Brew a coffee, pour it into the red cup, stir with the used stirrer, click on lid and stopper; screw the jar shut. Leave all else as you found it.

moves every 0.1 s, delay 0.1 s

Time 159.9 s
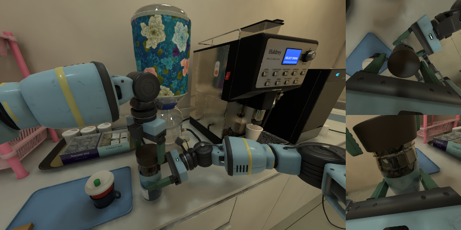C522 R478588322406522473472500596074e599561309 L482566323500600500588500453090e426519270 E483522

L500499500499444500500
L500500500500443500500
L500500500500443500500e503489495
L500500500500444500500
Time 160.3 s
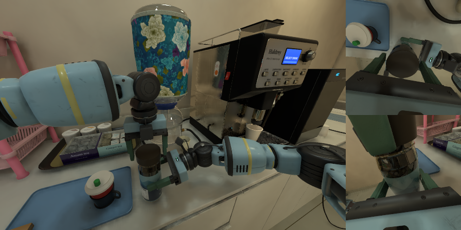C522 R478588322406522473472500596074e599561309 L482566323500600500590500544090e427516268 E483522

L500499500500444500500
L500500500500443500500e505489495
L500499500500443500500
L500499499500443500500e506488494
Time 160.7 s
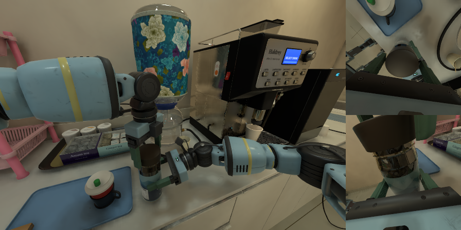C522 R478588322406522473472500596074e599561309 L482566323500600500527500596090e429512266 E483522

L500500499500446500500
L500500500500465500500
L500500500500486500460
L499500500500497500460
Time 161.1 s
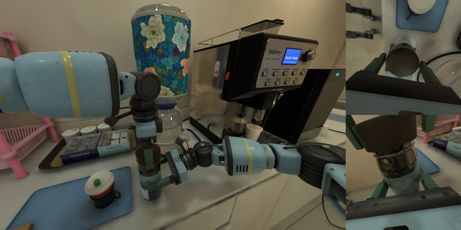C522 R478588322406522473472500596074e599561309 L482566323500600500474500597088e431509265 E483522

L500500500500501500460
L499500501500501500490
L499500501500503500490
L499500501501520500490e497502501
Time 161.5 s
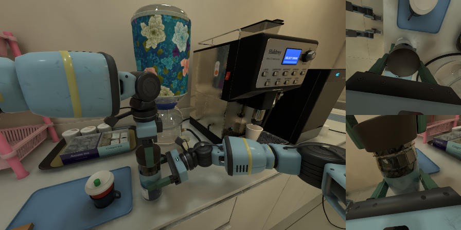C522 R478588322406522473472501596074e599561309 L482566323500600500475500597076e431509265 E483522

L499501501501541500500
L499501501501552500500e495509505
L499501502500555500500
L500501502501555500500e495510505
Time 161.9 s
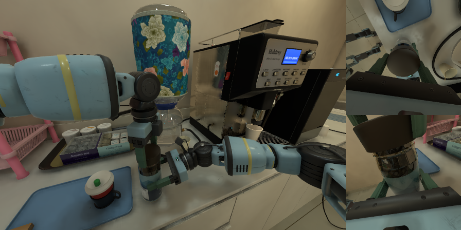C522 R478588323406521473472501596074e599561309 L482566323500600499542501591076e429512267 E483522

L499501502501554500500
L499501502501554500500
L499501501501555500500e496510504
L499501502501555500500
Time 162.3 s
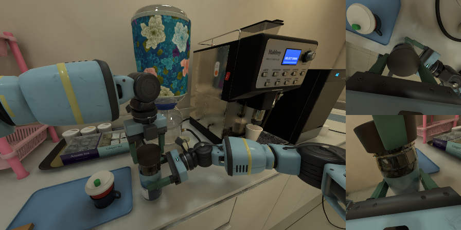C522 R478588323406521473473501596074e599561309 L482566323500600500594500533076e427517269 E483522

L500501502501555500500e497510504
L500501502501555500500
L500501502501555500500e498508503
L500501501501554499500
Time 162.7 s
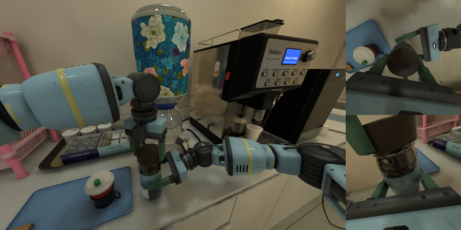C522 R478588323406521473473501596074e599561309 L482566323500600499593500464076e426520270 E483522

L500501501501554499500e497508503
L500501502501555500500
L501501502500555500500e500507502
L501501501501555500500
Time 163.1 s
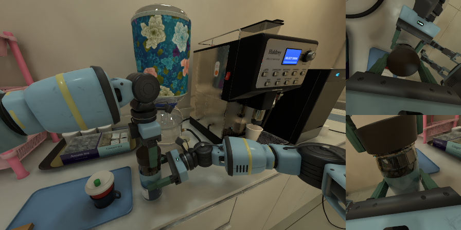C522 R478588323406521473472501596074e599561309 L482567323500600499531500405076e425524271 E483522

L500502501501555499500
L500501501500555499500e499507502
L500501501500555500500
L501501501501555500500
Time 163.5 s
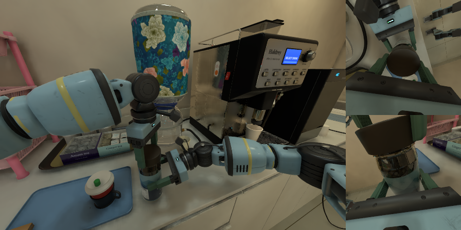C522 R478588323406521473472500596074e599561309 L482567323500600500453500412076e425527272 E483522

L501501500500555500500e500507502
L500501500500554500500
L500501500500554500500e501504502
L500501500500554500500
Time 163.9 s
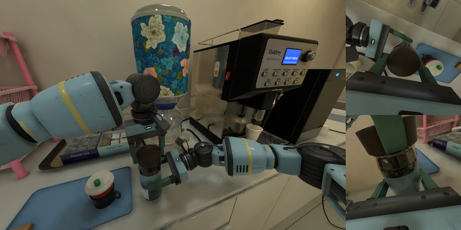C522 R478588323406521473472500596074e599561309 L482567323500600500404500473076e425530273 E483522

L500501500500554500500
L500501500500554500500e500504501
L500502501500551500500
L499501501500534500500
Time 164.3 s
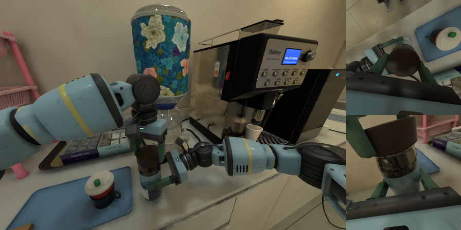C522 R478588323406521473472500596074e599561309 L482567323500600500413500549076e425532274 E483522

L499501501
L499501500500502500500
hold
L500501500500500500514
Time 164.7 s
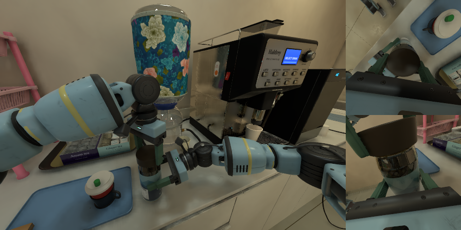C522 R478588323406522473472500596074e599561309 L482567323500600500419500559076e425532274 E483522

hold
hold
L500500500
hold
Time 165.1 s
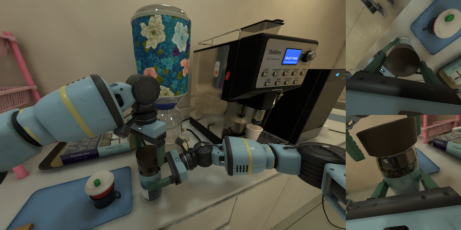C522 R478588322406522473472500596074e599561309 L482568323500600500419500559090e425533274 E483522

L500500500500484500500
L500500500500462500500e499495498
L500500500500450500500
L500499500500447500500
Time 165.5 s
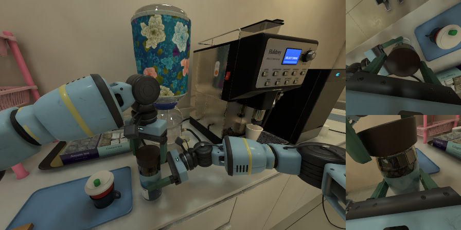C522 R478588322406522473472500596074e599561309 L482568323500600500404500526090e425531274 E483522

L500499500500447500500e499495498
L499500499500447500500
L500500499499447500500e500494498
L500500500499446500500
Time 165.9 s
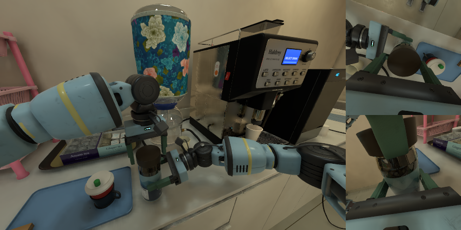C522 R478588322406522473472500596074e599561309 L482568323500600500413500450090e424530273 E483522

L500499500500446501500e501494498
L500500500500447501500
L500500500500447500500e500492497
L500500500500446500500
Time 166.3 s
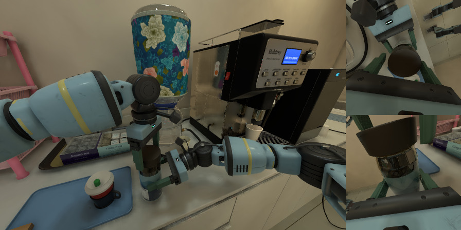C522 R478588322406522473472500596074e599561309 L482568323500600500486500401090e425526272 E483522

L500499500500446500500
L500500499500447500500e501491497
L500500500500447500500
L500499500500447500500
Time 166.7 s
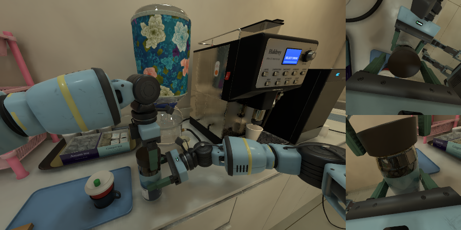C522 R478588322406522473472500596074e599561309 L482567323500600500553500415090e425524271 E483522

L500500500500462500500
L500500500500484500500
hold
hold
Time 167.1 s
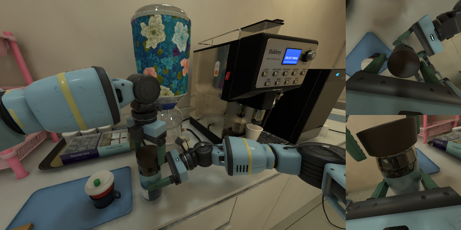C522 R478588322406522473472500596074e599561309 L482567323500600500584500446090e425522271 E483522

L500500499500500500460
L500500499500500500460
L500500500500500500460
L499500500500500500490
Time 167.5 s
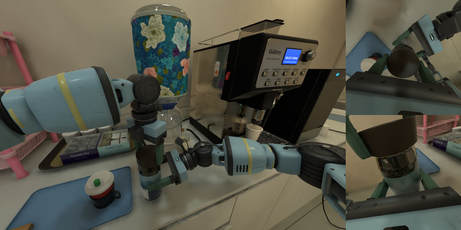C522 R478588322406522473472500596074e599561309 L482567323500600500584500446076e425522271 E483522

L499500500500506500490e500497499
L499500500500523500490
L500500500500539500500
L499500501500545500500
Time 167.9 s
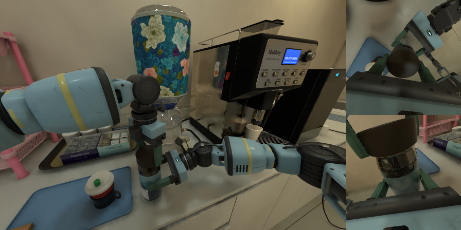C522 R478588322406522473472500596074e599561309 L482568323500600500563500423076e425524271 E483522

L499500501500546500500e500505502
L499500501500547500500
L499500501501547500500
L499499501501546500500e499504501
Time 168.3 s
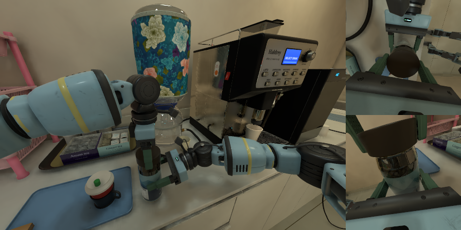C522 R478588323406522473473501596074e599561309 L482568323500600500499500400076e425527272 E483522

L499499501501546500500
L499499501501546500500
L499499501501543500500e500504502
L499499502501532500500
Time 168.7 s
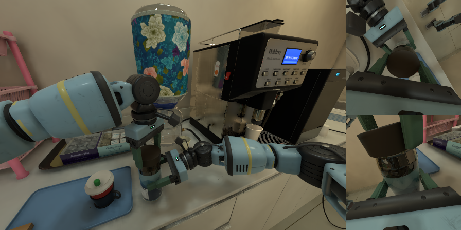C522 R478588322406522473473501596074e599560309 L482568323500600499443500418076e424528273 E483522

L499499502501521500500
L499499502501516500500
L500499501501516500500
L500499501501517500500
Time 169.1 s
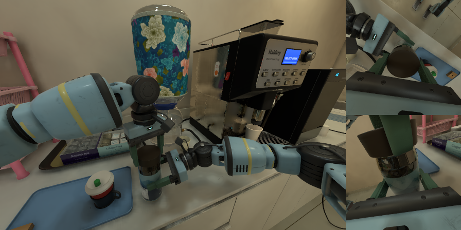C522 R478588323406522474473501596074e599561309 L482568323500600499418500442076e424530273 E483522

L500499501501516500500
L500499502501512500500e500498499
L500499502501509500500
R500500500500500500500 L500500500500499500500
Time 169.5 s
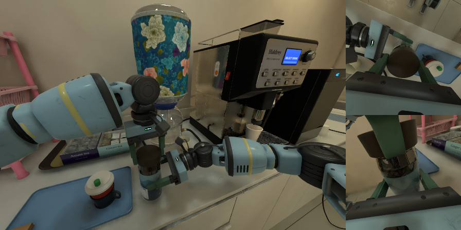C522 R478588323406522475474501597074e599561309 L482568323500600499410500456076e425530273 E483522

hold
hold
hold
hold
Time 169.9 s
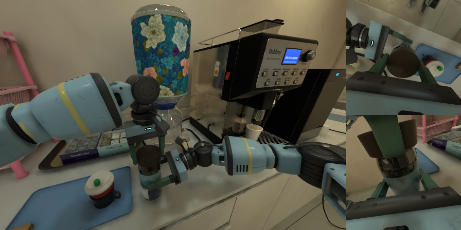C522 R478588323406522473473501596074e599560309 L482568323501600499411500455076e424530273 E483522

L500500500500503500500
L500500500500507500500
L500500500500510500500
L501500500500512500500
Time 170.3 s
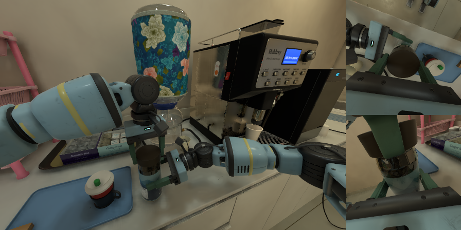C522 R478588323405522476476501597074e600561309 L482568323500600499408500461076e424530273 E483522

L501500500500509500500
hold
hold
hold
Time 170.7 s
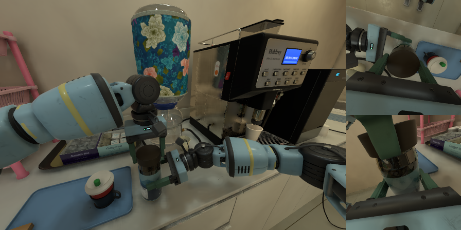C522 R478588323405521476476501597074e600561308 L482568323500600499406500466076e425530273 E483522

L500500500500507500500
L500500500500511499500
L500500500500509499500
L501500499500507500500
